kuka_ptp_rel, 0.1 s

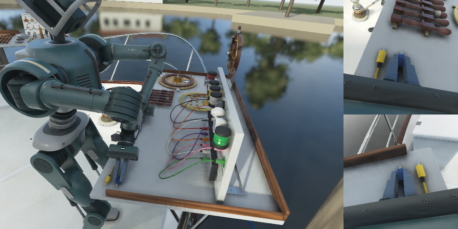R joints 96 12 -138 117 86 -98 15, 301 -245 895, 1 -81 -58, -100 -1 0, 13. L joints 95 12 -137 116 86 -99 14, 304 240 895, 1 81 -59, 100 -1 0, 13. Torso joints 440. Base. Camera 516 -734 1494, -6 85 -52, 99 10 6

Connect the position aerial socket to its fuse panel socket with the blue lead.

R: PTP_REL {A1 0.07, A2 0.05, A3 0.01, A4 0.14, A5 0.02, A6 -0.02, A7 0.06}
R: GRIP(0.0)
L: PTP_REL {A1 0.13, A2 0.04, A3 0.08, A4 0.14, A5 0.10, A6 -0.07, A7 0.02}
L: GRIP(0.0)
